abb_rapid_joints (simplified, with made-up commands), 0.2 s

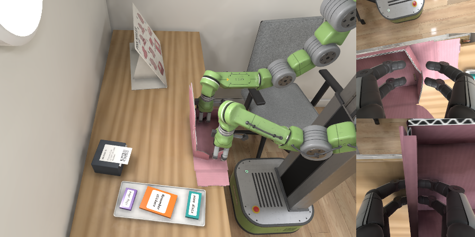R joints -5 -3 38 58 143 112 59, 514 -158 0, 4 0 -100, 1 100 0, 7, tips 19 -13 131, 18 10 130, -18 10 131, -18 -13 131. L joints -18 -4 38 73 129 135 45, 476 72 66, 1 0 -100, 21 98 0, 35, tips 18 26 130, 18 -26 131, -18 -26 131, -18 26 131. Torso joints 764. Base. Camera 721 608 976, -7 -61 -79, -100 5 5
T_ROB_R: MoveAbsJ [-5.3,-2.6,38.1,58.5,143.3,112.0,59.0], v10, fine, tool0;
T_ROB_R: g_MoveTo 7.0;
T_ROB_R: Set_thumb [18.6,-13.1,131.1];
T_ROB_R: Set_index [18.4,9.9,129.9];
T_ROB_R: Set_middle [-18.4,9.8,131.0];
T_ROB_R: Set_ring [-18.4,-13.4,131.3];
T_ROB_L: MoveAbsJ [-17.8,-4.3,37.9,73.2,129.3,135.1,44.9], v10, fine, tool0;
T_ROB_L: g_MoveTo 35.3;
T_ROB_L: Set_thumb [18.4,25.7,130.4];
T_ROB_L: Set_index [18.4,-25.5,130.8];
T_ROB_L: Set_middle [-18.4,-25.8,130.7];
T_ROB_L: Set_ring [-18.4,25.8,130.7];
Set_torso [764.5];
Set_base [0.0,0.0,0.0];

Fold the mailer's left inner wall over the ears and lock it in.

T_ROB_R: MoveAbsJ [-5.3,-2.4,37.5,58.2,143.6,111.2,59.5], v20, fine, tool0;
T_ROB_R: g_MoveTo 4.1;
T_ROB_R: Set_thumb [18.6,-10.1,129.1];
T_ROB_R: Set_index [18.4,7.9,128.9];
T_ROB_R: Set_middle [-18.4,6.8,129.0];
T_ROB_R: Set_ring [-18.4,-6.4,128.3];
T_ROB_L: MoveAbsJ [-17.8,-4.1,38.5,72.3,128.9,135.8,41.9], v20, fine, tool0;
T_ROB_L: g_MoveTo 35.7;
T_ROB_L: Set_thumb [18.4,25.6,131.1];
T_ROB_L: Set_index [18.4,-25.9,131.0];
T_ROB_L: Set_middle [-18.4,-26.2,130.8];
T_ROB_L: Set_ring [-18.4,25.5,130.1];
Set_base [-0.2,0.1,0.0];
